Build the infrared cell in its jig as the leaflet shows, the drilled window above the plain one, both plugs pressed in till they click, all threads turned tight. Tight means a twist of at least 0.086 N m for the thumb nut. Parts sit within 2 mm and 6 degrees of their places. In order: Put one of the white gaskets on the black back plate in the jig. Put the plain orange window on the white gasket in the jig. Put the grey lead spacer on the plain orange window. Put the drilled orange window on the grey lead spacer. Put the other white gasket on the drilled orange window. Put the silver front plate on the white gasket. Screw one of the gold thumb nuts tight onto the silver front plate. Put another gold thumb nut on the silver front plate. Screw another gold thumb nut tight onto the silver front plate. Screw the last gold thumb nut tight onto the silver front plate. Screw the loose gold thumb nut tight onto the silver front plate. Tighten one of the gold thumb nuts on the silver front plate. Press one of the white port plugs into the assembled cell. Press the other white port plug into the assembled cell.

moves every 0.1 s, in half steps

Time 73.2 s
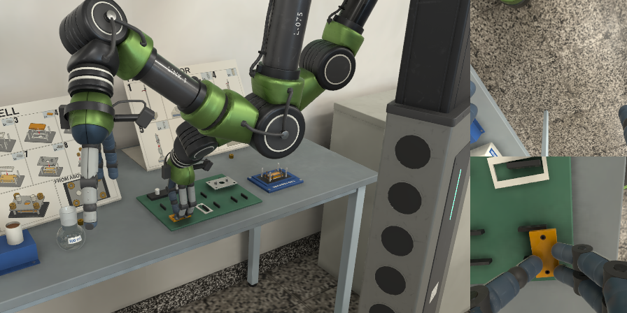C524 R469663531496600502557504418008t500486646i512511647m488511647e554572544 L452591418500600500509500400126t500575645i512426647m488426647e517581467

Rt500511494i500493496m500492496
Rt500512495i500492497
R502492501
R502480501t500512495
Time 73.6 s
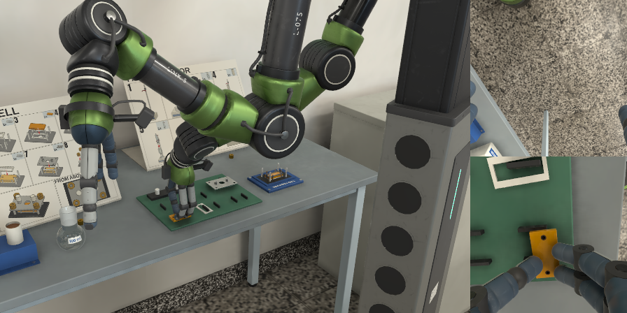C524 R469663531496600502557504418009t500486645i512512646m488512646e554572544 L452591418500600500509500400126t500575645i512426647m488426647e517581467

R505464503
R510452506
R524442522
R543434542
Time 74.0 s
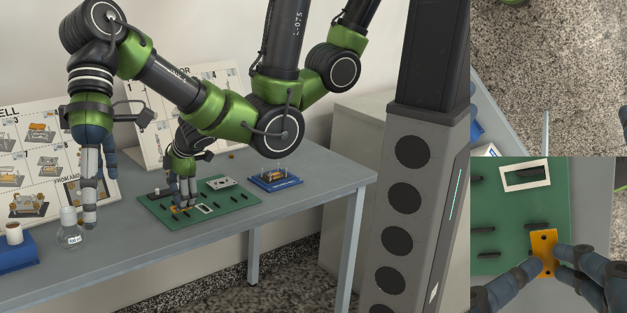C524 R470656532496600502557504418009t500486645i512512646m488512646e559574546 L452591418500600500509500400126t500575645i512426647m488426647e517581467

R564442564497500501500
R579462578
R589482588496500502500
R593494590
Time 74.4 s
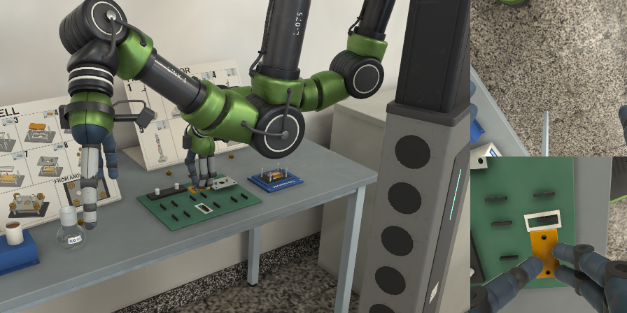C524 R482648544495600501557503418009t500486645i512512646m488512646e576580554 L452591418500600500509500400126t500575645i512426647m488426647e517581467

R594498593497500501500
R593498590497500501500
R592500592496502502500
R594500593
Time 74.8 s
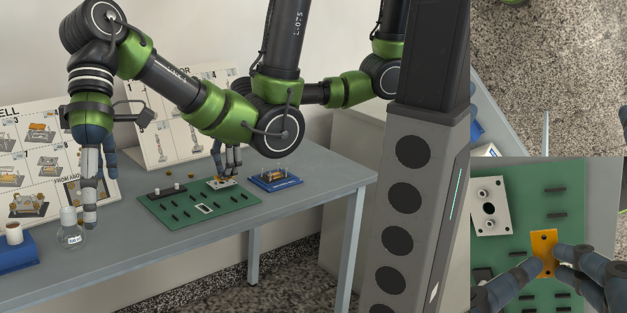C524 R498648559495600498557502418009t500486645i512512646m488512646e595581560 L452591418500600500509500400126t500575645i512426647m488426647e517581467

R595500591496500502500
R595498591
R593498590499500502500
R593500590499502502500
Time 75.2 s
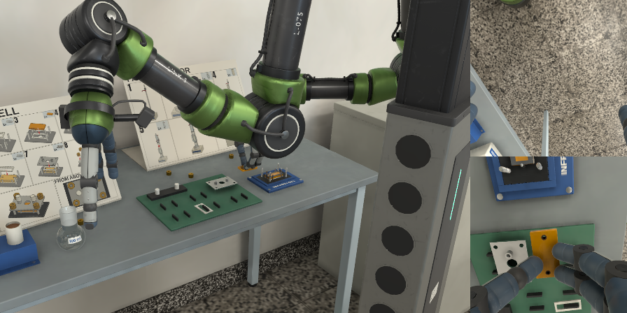C524 R511648573494600496557501418009t500486645i512512646m488512646e612579558 L452591418500600500509500400126t500575645i512426647m488426647e517581467

R591506589499502502500
R589518585498500503500
R574532572499500502500
R554542551
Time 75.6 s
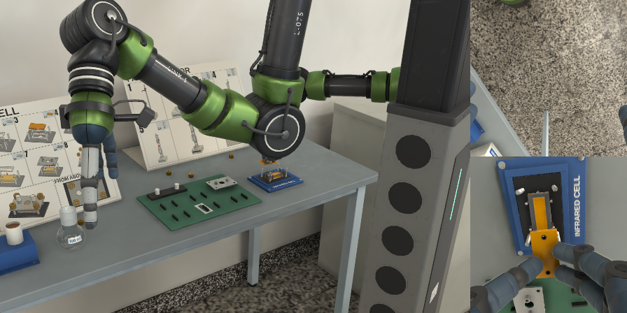C524 R528650590492600494557500418009t500486645i512512646m488512646e621576548 L452591418500600500509500400126t500575645i512426647m488426647e517581467

R531538530
R515526514500500500500
hold
hold
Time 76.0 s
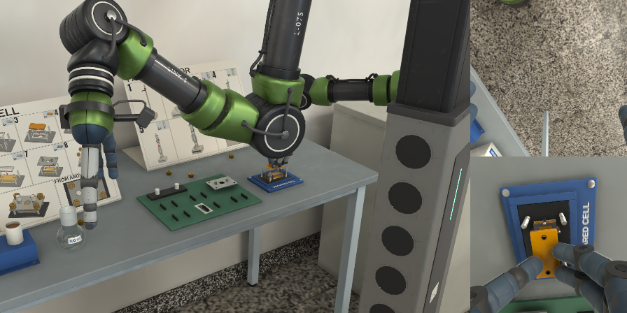C524 R532656594492600494557500418009t500486645i512512646m488512646e620576545 L452591418500600500509500400126t500575645i512426647m488426647e517581467

hold
hold
R501504498503502495500
R499508497508504491500
